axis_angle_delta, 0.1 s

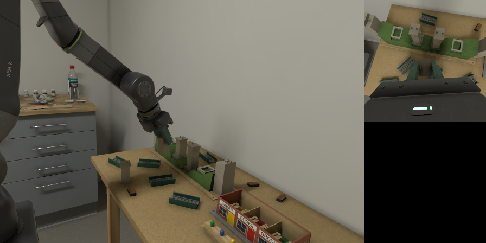R 572 43 136, 53 15 -84, 28 -96 1, 31. Base. Camera 159 -662 419, 55 80 -26, 83 -55 6

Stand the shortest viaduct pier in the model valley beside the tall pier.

position: 3.1 3.9 1.6; rotation: 0.09 -0.03 -1.00 4.5; gripper: 2.1
base: 0.0 0.0 0.0
